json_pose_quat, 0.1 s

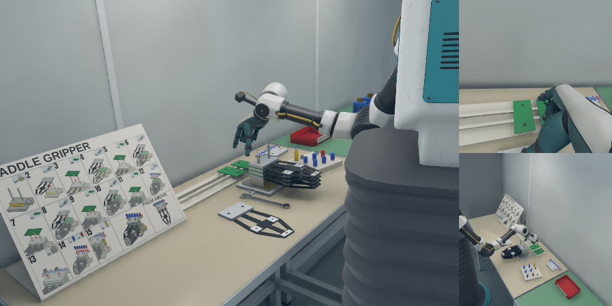R 546 -426 959, 23 28 -93, 67 -74 -5, 71, tips 15 -13 123, 15 104 124, 7 43 74, -10 40 66, -22 39 59. Base. Camera 65 768 1394, 38 -87 -33, -92 -38 -7
{"arm": {"position": [0.546, -0.426, 0.959], "rotation": [0.090, -0.918, -0.351, -0.158], "gripper": 0.071, "thumb": [0.015, -0.013, 0.123], "index": [0.015, 0.104, 0.124], "middle": [0.007, 0.043, 0.074], "ring": [-0.010, 0.040, 0.066], "little": [-0.022, 0.039, 0.059]}, "base": [0.000, 0.000, 0.000]}

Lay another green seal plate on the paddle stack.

{"arm": {"position": [0.568, -0.436, 0.937], "rotation": [0.115, -0.857, -0.475, -0.164], "gripper": 0.072, "thumb": [0.015, -0.012, 0.123], "index": [0.015, 0.105, 0.124], "ring": [-0.010, 0.041, 0.066], "little": [-0.021, 0.039, 0.059]}}
